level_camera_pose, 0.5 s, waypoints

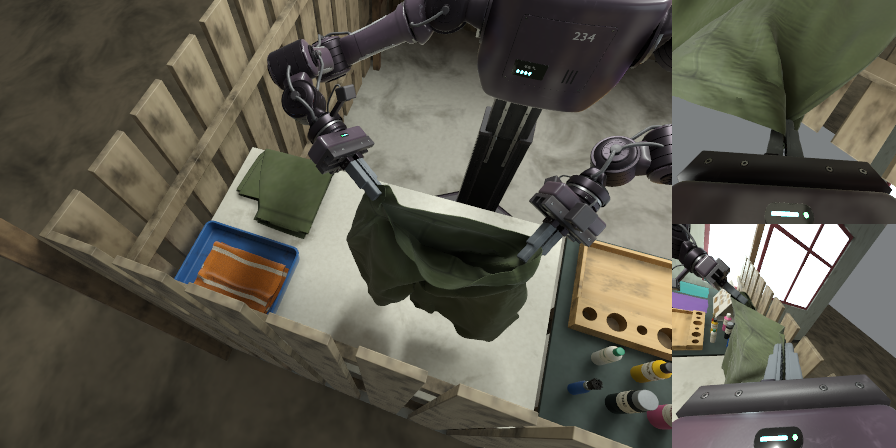R 11 605 368, 58 23 -78, -61 -51 -60, 4. L 263 672 264, -68 35 -64, 71 51 -48, 2. Base. Camera 1211, -8 89 45, 100 9 0
R503651342558523422439449440004 L566668316432535436571551452002 B500500500

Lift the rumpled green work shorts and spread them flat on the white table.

R498653341550525417425464444006 L567661313442529424582527449000
